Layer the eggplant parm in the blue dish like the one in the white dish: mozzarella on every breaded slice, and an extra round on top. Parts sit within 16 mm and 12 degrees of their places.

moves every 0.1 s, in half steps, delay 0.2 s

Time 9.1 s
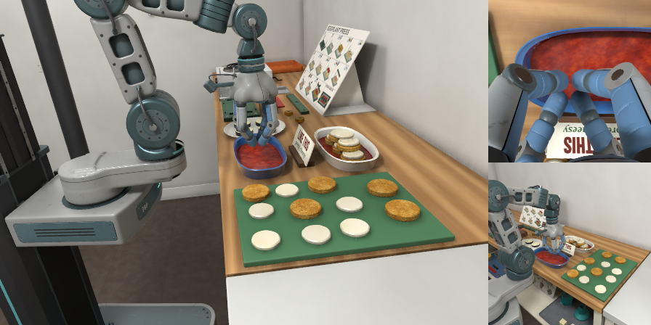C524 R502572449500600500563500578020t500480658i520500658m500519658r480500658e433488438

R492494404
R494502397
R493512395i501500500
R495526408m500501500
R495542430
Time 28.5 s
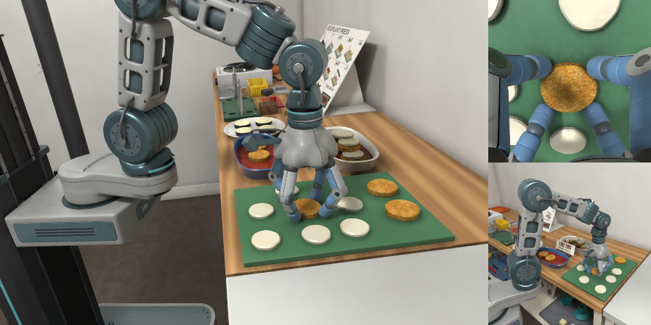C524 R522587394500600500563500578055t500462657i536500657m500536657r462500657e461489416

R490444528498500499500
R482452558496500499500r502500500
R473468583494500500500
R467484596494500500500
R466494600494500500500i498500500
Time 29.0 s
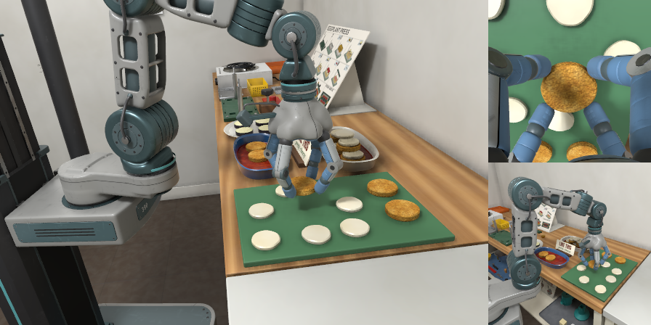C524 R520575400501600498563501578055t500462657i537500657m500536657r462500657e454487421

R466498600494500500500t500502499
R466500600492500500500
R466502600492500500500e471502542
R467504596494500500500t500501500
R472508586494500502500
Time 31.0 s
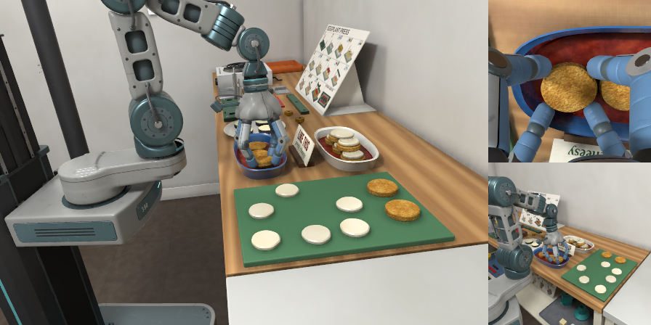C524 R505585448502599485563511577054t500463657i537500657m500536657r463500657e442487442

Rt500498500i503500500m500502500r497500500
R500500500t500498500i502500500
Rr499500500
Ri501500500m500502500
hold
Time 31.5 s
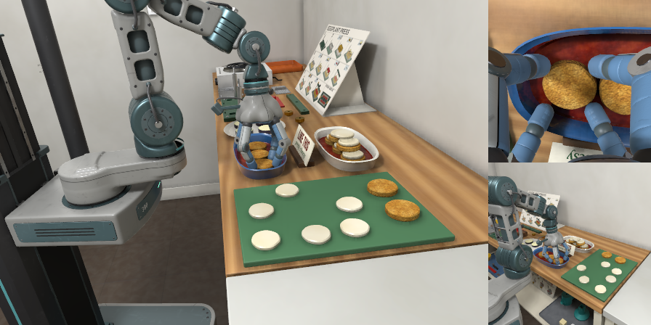C524 R505586448502599484563511577058t500461657i538500657m500538657r461500657e443486443

Ri501500500
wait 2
R500484500r499500500
R499464498r500500501
R504448484502500499500
R510442465504500501500
R522456435507500502500
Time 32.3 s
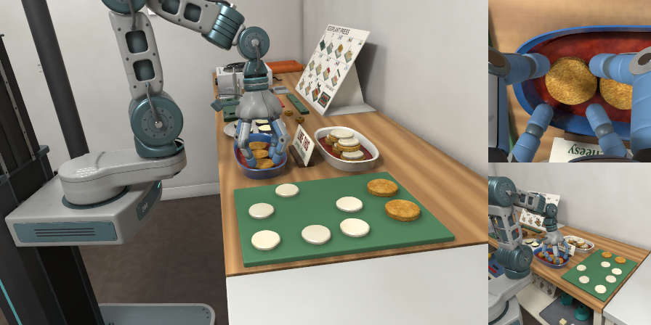C524 R505583448502599484563511577060t500460657i540500657m500539657r460500657e441487442

R531474411509500501500
R537492397511500501500
R535502397511500501500r500500499
R529516410509500501500
R524526428509500501500
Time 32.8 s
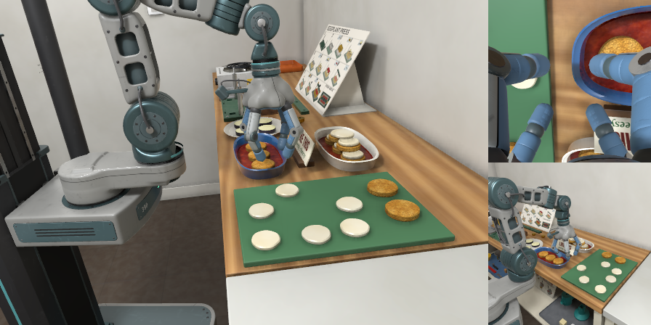C524 R511573430501600491563506578060t500460657i540500657m500540657r460500658e441487434

R515532454508500500500
R508530477508500500500
R501518491
R501506498
hold
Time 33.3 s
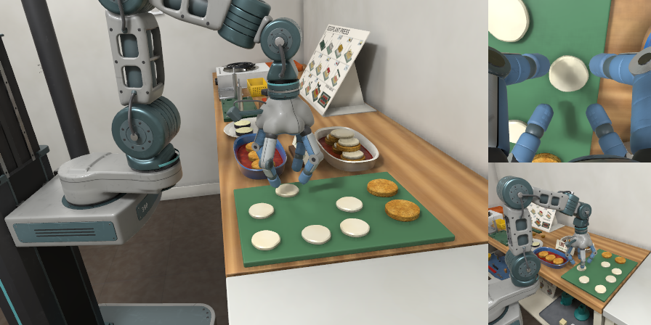C524 R516580414500600500562500578060t500460657i540500657m500540657r461500657e450487426

hold
R501516502t500501500i498500500m500498500r502500500
R500530500t500505499i493500498m500493498r506500499
R500528500t500505500i496500500m500495500r504500500
R500518500t500504500i496500500m500496500r504500500
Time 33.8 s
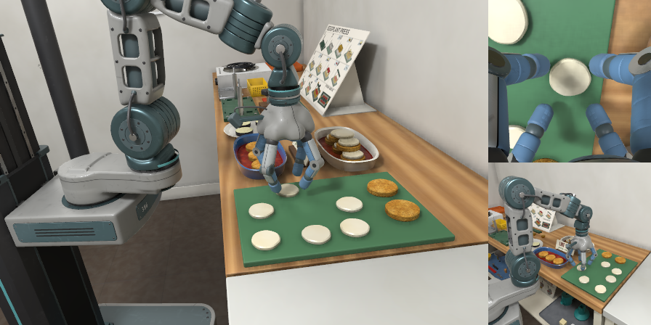C524 R516583414500600500562500578059t500461657i539500657m500539657r461500657e451487426

Rt500501500i499500500m500499500r501500500
R500502500t500504499i493500499m500493499r507500499
Rt500501500i499500500m500499500r501500500
Rt500504499i495500499m500495499r505500499
Rt500503501i498500501m500497501r503500501
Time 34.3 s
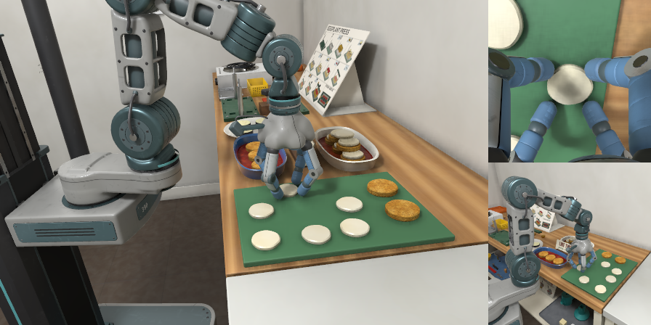C524 R516586414500600500562500578046t500467657i532500656m500532657r468500657e453487425

Rm500497501
Rt500503501i498500501m500497501r502500501
Rt500501500i499500500m500499500r501500500
Rt500503499i495500498m500494498r505500498
Rt500504498i493500497m500493497r507500497
Rt500506498i492500497m500491497r508500497
Ri494500498r506500498
Ri496500499r505500499
Rt500503499i496500499m500495498r505500499
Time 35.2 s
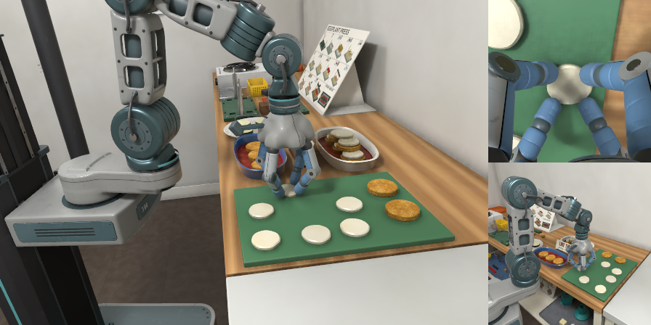C524 R516586414500600500562500578037t500471657i527500656m500527657r473500656e453487425

Rt500503499i494500498m500494498r506500498
Ri493500497m500493497r507500497
Rt500504498m500492497
R500502500
hold
hold
R500500500
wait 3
R500498500
hold
hold
R500496500
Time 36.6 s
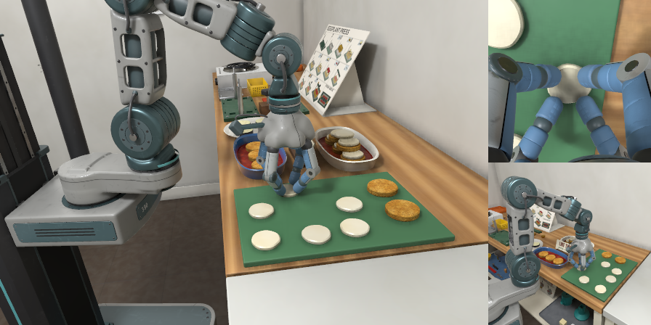C524 R516586414500600500562500578029t500475655i524500655m500523656r476500656e453487425

R500494500
hold
hold
hold
R498484501
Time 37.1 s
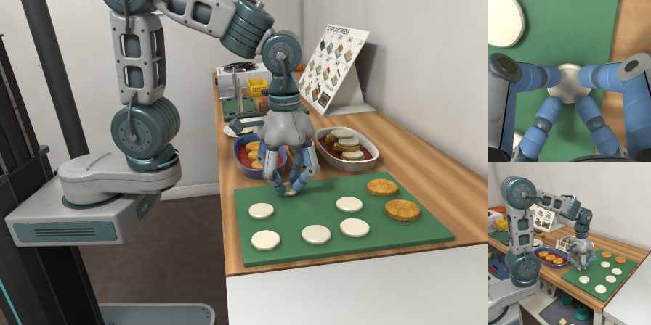C524 R516585414500600500562500578029t500475655i524500655m500523656r476500655e453487425

R497466505
R493452525
R489452552
R483462581
R476478599
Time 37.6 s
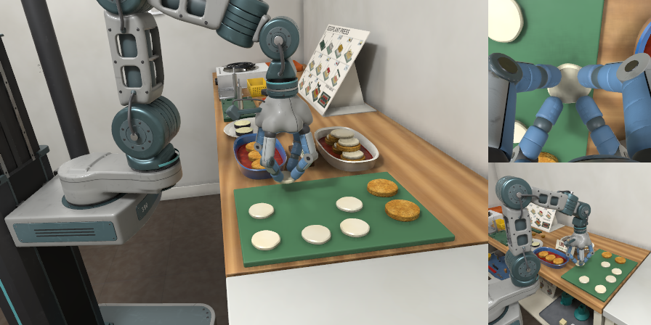C524 R515577417500600500563500578029t500475655i524500655m500523656r476500655e449487427

R475492608
R473498611
R473500611
R473500609
R475500608
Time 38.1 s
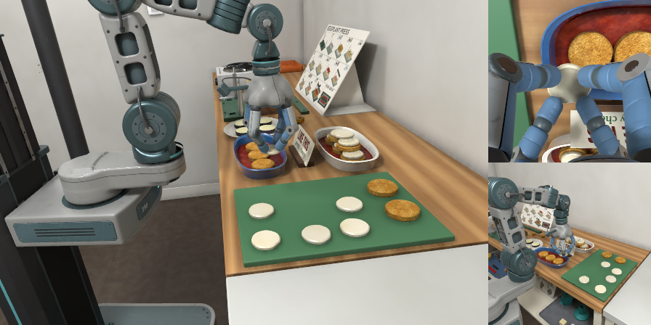C524 R509573444500600500563500578029t500475655i524500655m500523656r476500656e441487435

R474504606e495500539
R477508597
R482512583
R488518556
R492522534
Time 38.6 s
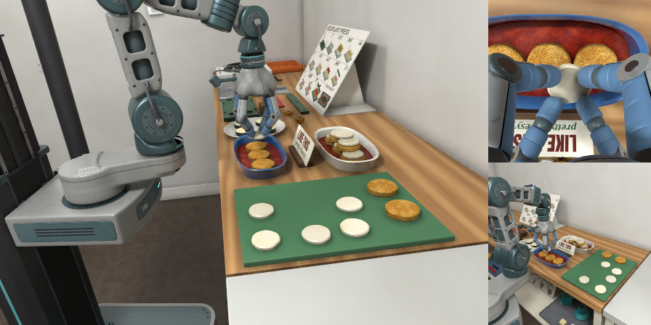C524 R503574472500600499563501578029t500475655i524500655m500523656r476500656e439487445

R496514514
R499504502
hold
hold
hold
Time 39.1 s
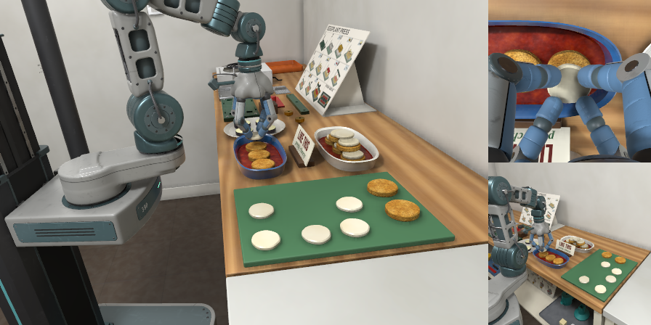C524 R501578478500600500562500578029t500475655i524500655m500523656r476500656e441487448

R500516500
R500530500
R500530500
R500520500m500493497
Rt500501500i496500499m500497499r504500499
Rt500497501i502500501m500503500r497500501
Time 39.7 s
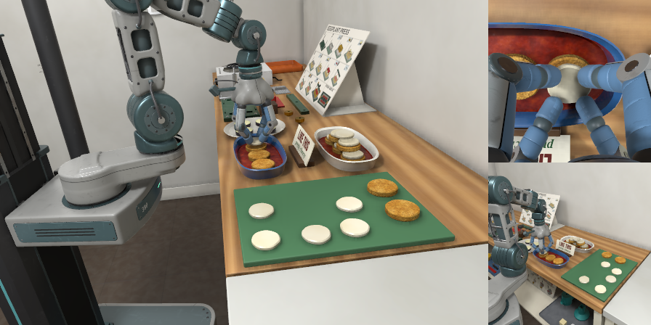C524 R501582478500600500562500578029t500475655i524500655m500523656r476500656e442487449

R499500498t500494502i507500502m500508502r493500502
Rt500493502i508500502m500509502r492500502
hold
Ri503500501
Rm500501500
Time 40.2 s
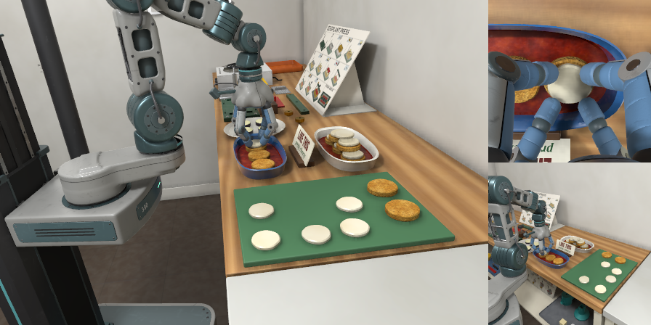C524 R501583478500600500562500578039t500470657i529500657m500528657r472500657e443486449

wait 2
R500484500t500492500i508500500m500508500r492500500
R501468496
R501458475
R501458449
R502468424
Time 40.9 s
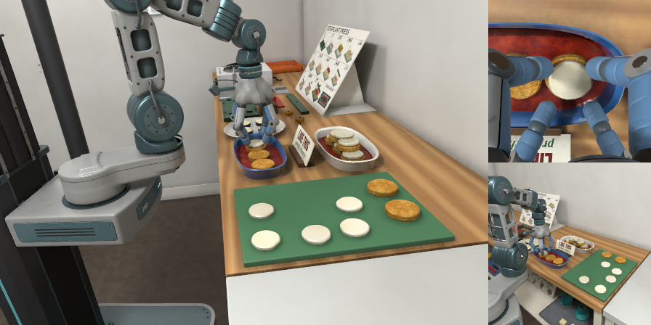C524 R501580478500600500562500578055t500463658i537500658m500536658r464500658e441487448

R500482406
R499492396
R501498393
R501500393
R501500393
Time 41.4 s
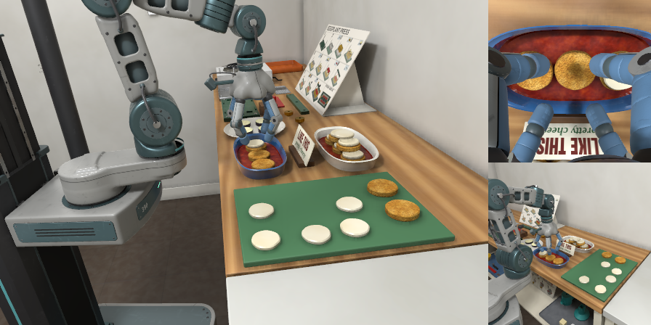C524 R501573457500600501563499578060t500460658i540500658m500539658r461500658e434488439

R501500393
R501500393
R501500395
R503500394
R503504394
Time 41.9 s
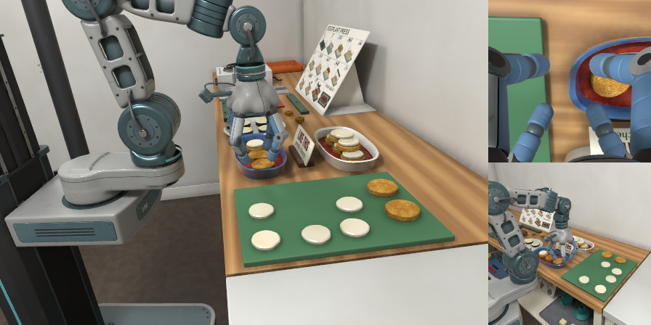C524 R501573429500600501562500578060t500460658i540500658m500539658r461500658e432488431

R500508398
R500518412
R502526430
R502530458
R500528479
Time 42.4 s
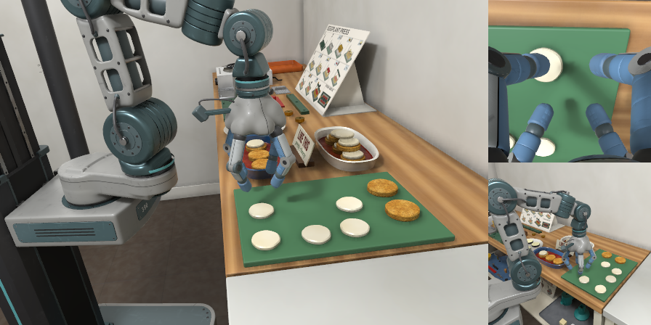C524 R501575402500600501562499578060t500460658i540500658m500539658r461500658e436487423

R500518494
R499506498
hold
hold
hold
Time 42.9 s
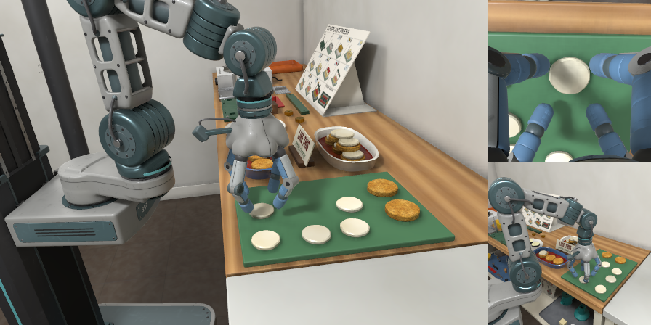C524 R501581396500600500562500578060t500460658i540500658m500539658r461500658e440487420

R500516500t500502499i496500499m500497499r503500499
R500530500t500506499i491500498m500492498r508500498
R500528500t500505500i495500500m500495500r505500500
R500516500i497500501
R500508500t500501500i498500500m500498500r502500500
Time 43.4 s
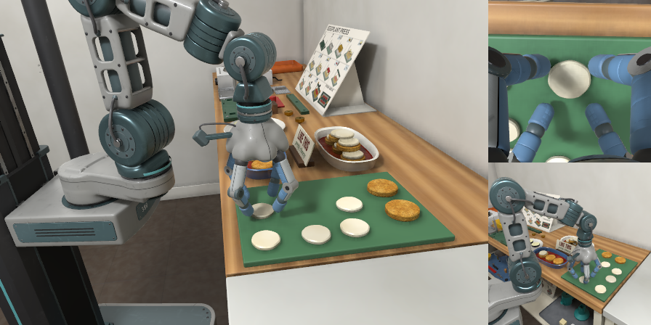C524 R501584396500600500562500578056t500462657i537500657m500537657r463500657e441487419

Rt500505499i492500498m500492498r508500498
Rt500502499i497500499m500498499r502500499
Rt500504499i494500498m500495498r506500498
Rt500503501i503500501m500499501r497500501
Rt500502501
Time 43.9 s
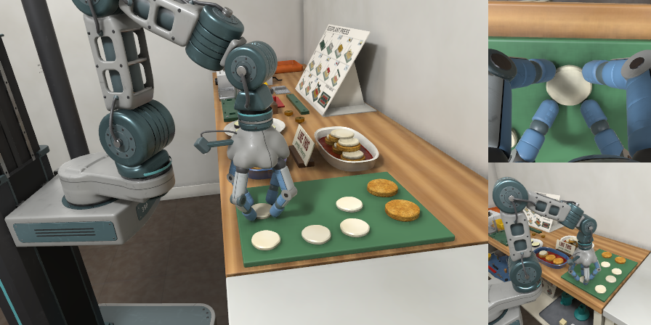C524 R501586396500600500562500578044t500468657i530500656m500530656r470500656e442486419

Rt500498501
R500500500t500500499i499500500m500501500r500500501
Rt500504498i493500498m500496498r506500498
Ri492500498m500495498r508500498
Rr506500498
Rt500503500m500496499
Rt500503500i496500499m500496499r504500499
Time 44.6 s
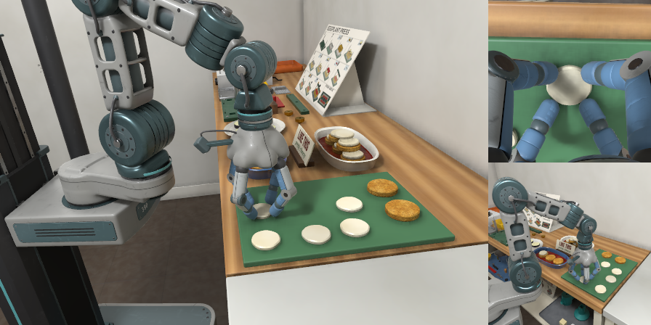C524 R501586396500600500562500578037t500472656i528500656m500527656r471500656e442486419

Rt500504499i495500498m500495498r505500498
Rt500505499i494500498m500494498r506500498
Rt500505499i494500498m500493498r506500498
R500500500t500504499
hold
hold
R500500500
hold
hold
R500498500
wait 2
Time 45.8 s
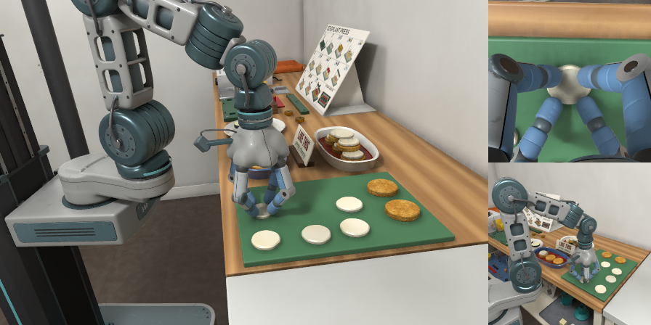C524 R501586396500600500562500578029t500476656i524500655m500523655r476500655e442487419

R500498500
R500494500
hold
hold
hold
R500482500
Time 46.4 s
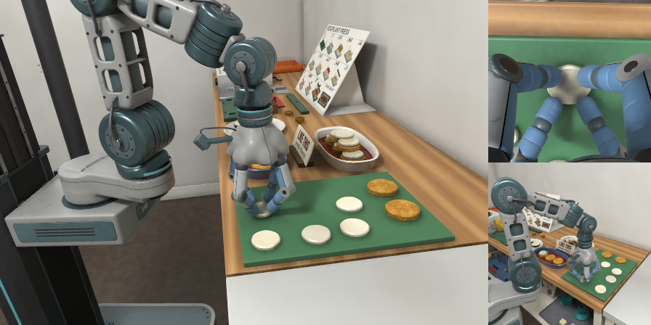C524 R501585396500600500562500578029t500476656i524500655m500523655r476500655e442486419

R500464506
R500452527
R500452554
R502464583
R502480602500500500500e477506542
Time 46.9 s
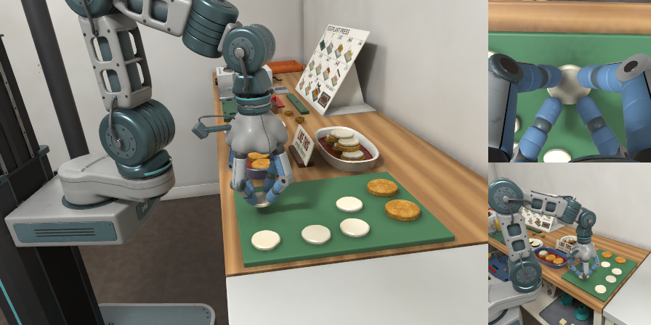C524 R501578398500600500563500578029t500476656i524500655m500523655r476500655e438487421

R501494613
R502498615
R502500615
R502500615
R502500615
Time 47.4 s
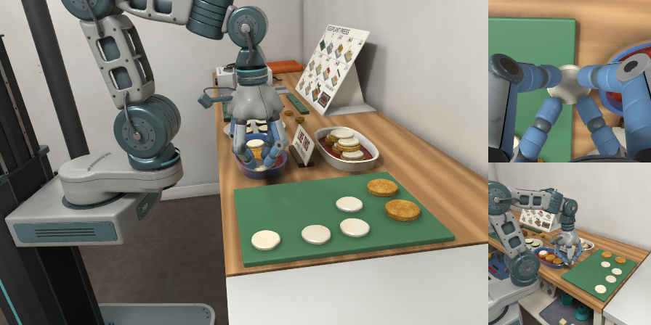C524 R502573424500600499563500578029t500476656i524500655m500523655r476500655e433488431

R500502611
R501508600
R501512585
R501518558
R500522535
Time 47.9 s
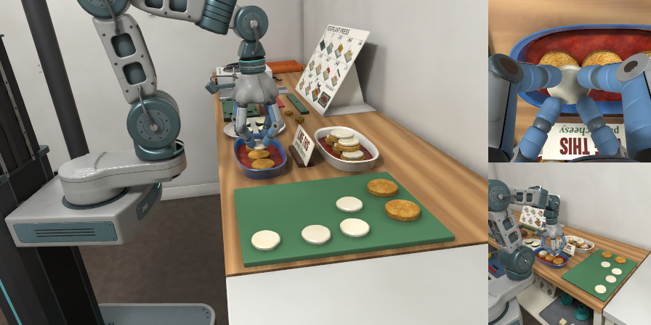C524 R503574454500600499563501578029t500476656i524500655m500523655r476500655e435488439

R500516515
hold
hold
hold
hold
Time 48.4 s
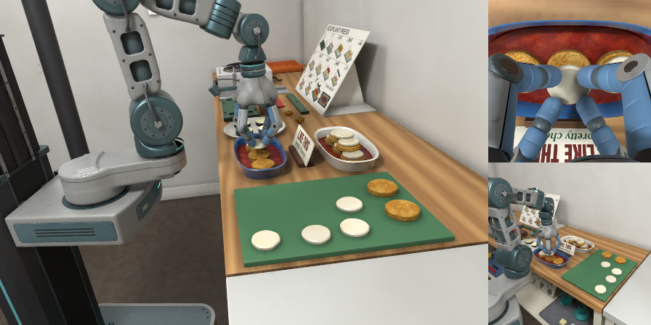C524 R503578463500600500563500578029t500476656i524500655m500523655r476500655e438487442

R500514500
R500528500
R500530500
R500520500
Rt500501499i497500499m500497499r503500499
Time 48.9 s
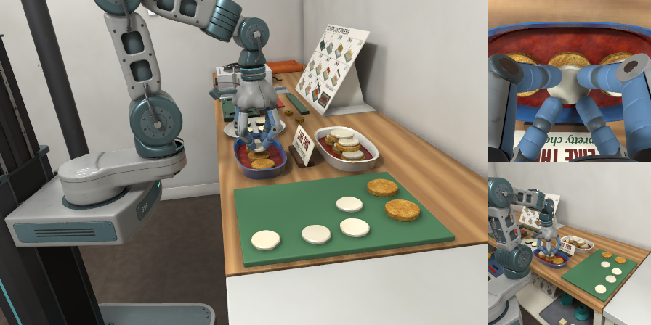C524 R503581463500600500563500578029t500476656i524500655m500523655r476500655e440487442

R500502500t500496501i503500501m500503501r497500501
Rt500493502i507500502m500508502r493500502
Rt500493502i508500502m500509502r492500502
Rt500494502m500506502r495500502
Rt500498500m500503501r498500501
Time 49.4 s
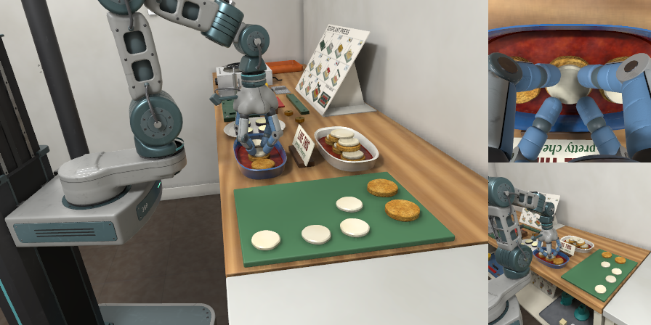C524 R503583463500600500563500578034t500473656i526500656m500525656r474500656e441487443

hold
hold
R499482498t500492500i508500500m500508500r492500500
R504464493
R517456474
R531458451t500498500
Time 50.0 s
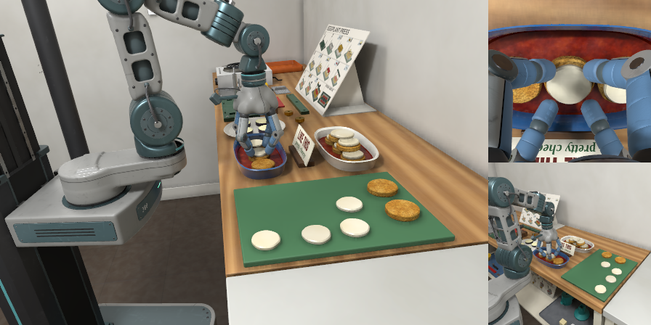C524 R503582462500600500563500578047t500467657i533500657m500533658r467500658e440487442

R546470425
R556484410
R561496404
R562500402
R560500402
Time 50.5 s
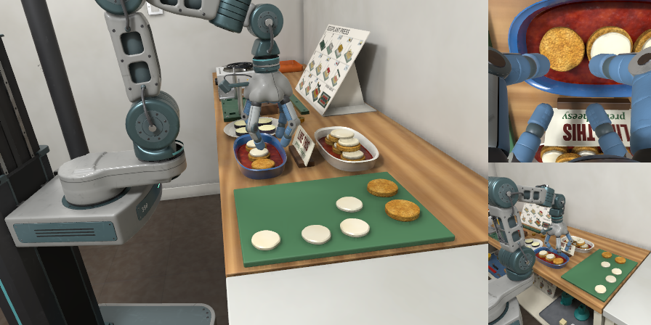C524 R510573450500600500563500578060t500460658i539500657m500539658r461500658e444487438

R561500404
R561500404
R560500402
R560502402
R557506407
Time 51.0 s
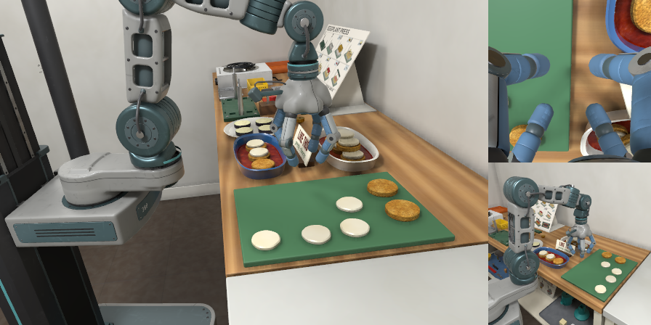C524 R528573422499600500562500578060t500460658i539500657m500539658r461500658e459488429

R552516417
R542526433
R527532458
R515530481
R506518494
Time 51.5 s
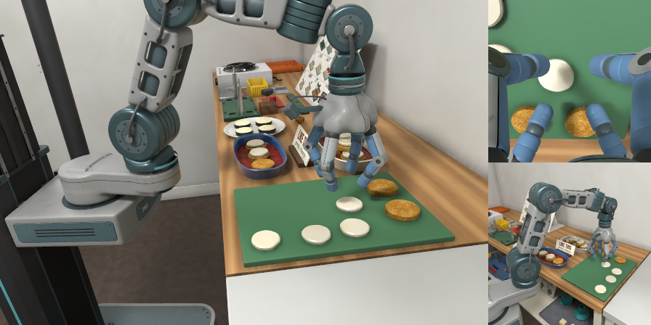C524 R542576399499600501563500578060t500460658i539500657m500539658r461500658e474494417

hold
hold
hold
hold
R500516500t500501500m500499500r501500500
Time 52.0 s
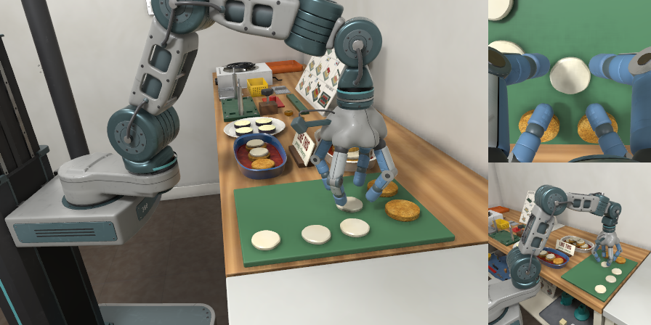C524 R544580396500600500563500578060t500460658i539500657m500539658r461500658e477496415

R502530499t500504499i495500499m500494498r506500498
R502528499t500505500i496500500m500495500r505500500
R500516500t500505500i496500500m500495500r505500500
R498508501t500501500i499500500m500499500r501500500
Rt500504498i493500498m500494498r506500498
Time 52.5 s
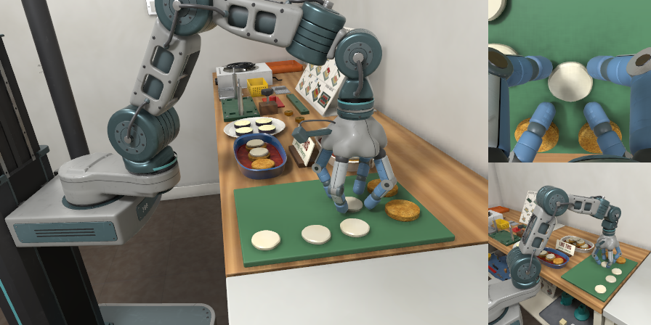C524 R544585396500600500563500578052t500464657i536500657m500535657r465500657e478497415

Rt500501500i498500500m500498500r502500500
Rt500504499i494500498m500494498r506500498
Rt500502501i498500501m500498501r502500501
Rt500503501m500497501r503500501
Rt500503501i499500502
Rt500504501i497500501m500497501r503500501
Rt500505500i496500500m500501500r504500500
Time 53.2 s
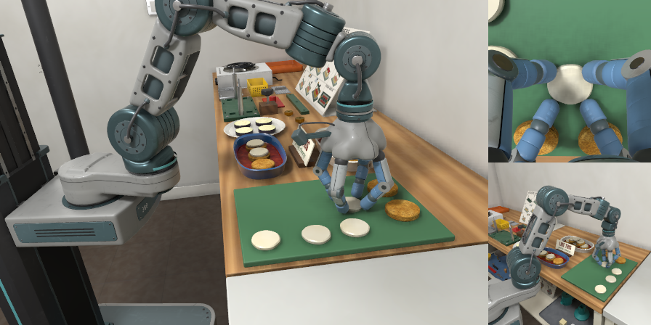C524 R544586396500600500563500578041t500470657i530500657m500529657r471500657e478497415

Rt500500499i501500500r505500500
Rt500503498i496500498m500495498r503500498
Rt500506498i491500497m500490497r507500497
Rt500506498r507500497
hold
Rt500503499i494500498m500494498r506500498
Rt500504498i493500497m500492497r507500497
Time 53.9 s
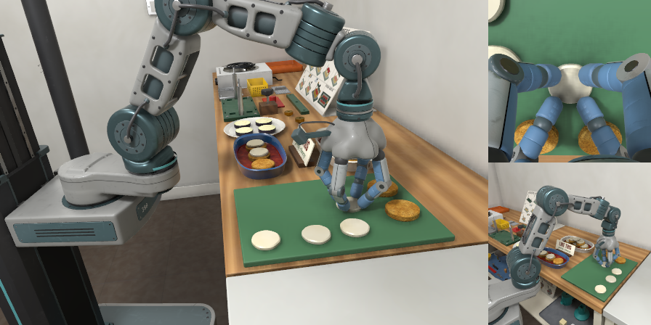C524 R544586396500600500563500578029t500476656i525500656m500524656r477500656e478497415

Rt500505498i491500496m500491496r508500496
Rr509500496
hold
R500502500
R500500500
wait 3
R500498500
hold
hold
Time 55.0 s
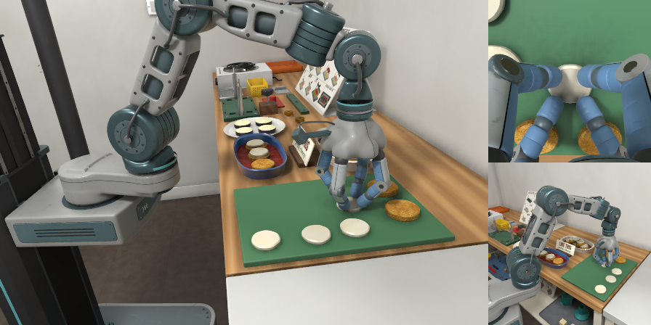C524 R544586396500600500563500578028t500476656i524500656m500524656r477500656e478497415

hold
R500498500
R500496500
R500494500
hold
R500498500
